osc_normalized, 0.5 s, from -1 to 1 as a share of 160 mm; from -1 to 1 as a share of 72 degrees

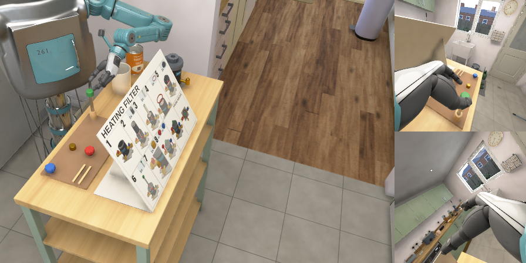R 415 -378 526, 66 75 -6, 75 -65 14, 96, tips 15 -12 123, 21 106 124, 4 106 125. L 416 47 184, -13 -79 -61, -99 17 -1, 26, tips 15 -18 124, 15 -76 125, 6 -43 75. Base. Camera 1568 -367 1126, -55 45 -70, 57 82 8

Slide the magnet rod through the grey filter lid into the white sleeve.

[0.000, 0.000, 0.000, 0.000, 0.000, 0.000, -1.00, 0.000, 0.000, 0.000, 0.000, 0.000, 0.000, 0.000, 0.000, 0.000, 0.010, -0.063, -0.177, 0.000, 0.000, 0.000, 0.45, 0.000, 0.000, 0.000, 0.000, 0.000, 0.000, 0.000, 0.000, 0.000, 0.000, 0.000, 0.000]
